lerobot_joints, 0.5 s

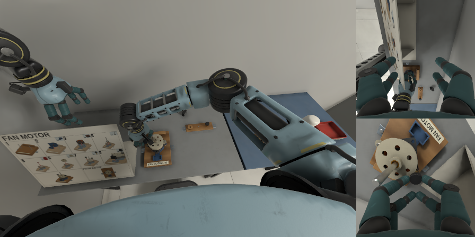R joints 85 -8 -108 82 -97 69 143, 378 131 909, 7 5 -100, -63 77 0, 21, tips 19 -18 130, 19 19 131, -19 8 127, -19 -7 128. L joints 119 72 -108 114 -78 95 40, 420 312 1115, 0 0 -100, 100 -3 0, 77, tips 18 47 131, 19 -47 131, -19 -47 131, -19 46 131. Torso joints 770. Base. Head -8 57. Camera 122 -7 1456, 53 -8 -84, -14 -99 0
{"right_j1.pos": 84.8, "right_j2.pos": -7.9, "right_j3.pos": -108.3, "right_j4.pos": 81.8, "right_j5.pos": -97.3, "right_j6.pos": 68.9, "right_j7.pos": 143.2, "right_grip.pos": 19, "right_thumb_x.pos": 18.5, "right_thumb_y.pos": -18.4, "right_thumb_z.pos": 130.3, "right_index_x.pos": 18.6, "right_index_y.pos": 19.0, "right_index_z.pos": 130.9, "right_middle_x.pos": -18.6, "right_middle_y.pos": 7.5, "right_middle_z.pos": 127.3, "right_ring_x.pos": -18.6, "right_ring_y.pos": -6.8, "right_ring_z.pos": 128.0, "left_j1.pos": 118.9, "left_j2.pos": 72.0, "left_j3.pos": -108.1, "left_j4.pos": 114.0, "left_j5.pos": -78.3, "left_j6.pos": 95.0, "left_j7.pos": 39.5, "left_grip.pos": 69, "left_thumb_x.pos": 18.2, "left_thumb_y.pos": 46.7, "left_thumb_z.pos": 130.7, "left_index_x.pos": 18.6, "left_index_y.pos": -46.6, "left_index_z.pos": 131.2, "left_middle_x.pos": -18.6, "left_middle_y.pos": -46.5, "left_middle_z.pos": 131.2, "left_ring_x.pos": -18.6, "left_ring_y.pos": 46.0, "left_ring_z.pos": 131.3, "t1.pos": 769.9, "forward.pos": 0.0, "left.pos": 0.0, "turn_left.pos": 0.0, "pan.pos": -7.9, "tilt.pos": 57.2}

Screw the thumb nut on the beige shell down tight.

{"right_j1.pos": 84.1, "right_j2.pos": -7.6, "right_j3.pos": -107.5, "right_j4.pos": 81.6, "right_j5.pos": -92.4, "right_j6.pos": 67.8, "right_j7.pos": 73.5, "right_grip.pos": 21, "right_thumb_x.pos": 18.5, "right_thumb_y.pos": -20.3, "right_thumb_z.pos": 130.2, "right_index_x.pos": 18.6, "right_index_y.pos": 20.8, "right_index_z.pos": 130.7, "right_middle_x.pos": -18.6, "right_middle_y.pos": 16.5, "right_middle_z.pos": 128.8, "right_ring_x.pos": -18.6, "right_ring_y.pos": -16.8, "right_ring_z.pos": 129.2, "left_j1.pos": 118.9, "left_j2.pos": 72.0, "left_j3.pos": -108.1, "left_j4.pos": 114.1, "left_j5.pos": -78.3, "left_j6.pos": 95.1, "left_j7.pos": 39.5, "left_grip.pos": 69, "left_thumb_x.pos": 18.2, "left_thumb_y.pos": 46.5, "left_thumb_z.pos": 130.8, "left_index_x.pos": 18.6, "left_index_y.pos": -46.3, "left_index_z.pos": 131.2, "left_middle_x.pos": -18.6, "left_middle_y.pos": -46.2, "left_middle_z.pos": 131.2, "left_ring_x.pos": -18.6, "left_ring_y.pos": 46.0, "left_ring_z.pos": 131.2, "t1.pos": 769.8, "forward.pos": 0.0, "left.pos": 0.0, "turn_left.pos": 0.0, "pan.pos": -7.9, "tilt.pos": 57.2}
